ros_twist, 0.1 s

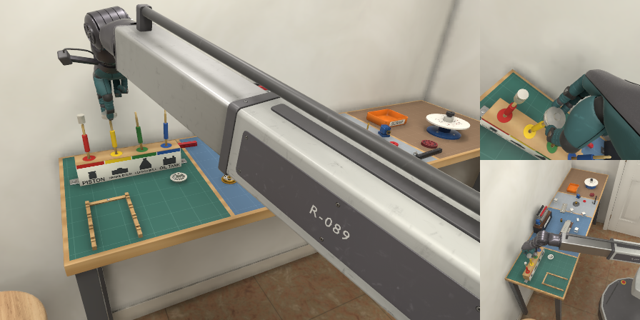R 776 442 176, -1 0 -100, 96 27 -1, 26, tips 15 25 122, 23 66 123, 6 66 123, -8 29 65, -16 31 57. Base. Camera -29 282 475, 86 -18 -48, -18 -98 4

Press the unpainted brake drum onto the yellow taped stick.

twist: {linear: {x: -0.007, y: -0.017, z: -0.002}, angular: {x: 0.00, y: 0.00, z: 0.00}}
gripper: {position: 0.011}
thumb: {thumb_x: 0.000, thumb_y: 0.010, thumb_z: 0.000}
index: {index_x: 0.000, index_y: 0.000, index_z: 0.000}
middle: {middle_x: 0.000, middle_y: 0.000, middle_z: 0.000}
ring: {ring_x: 0.000, ring_y: 0.000, ring_z: 0.000}
little: {little_x: 0.000, little_y: 0.000, little_z: 0.000}
cmd_vel: {linear: {x: 0.000, y: 0.000}, angular: {z: 0.00}}
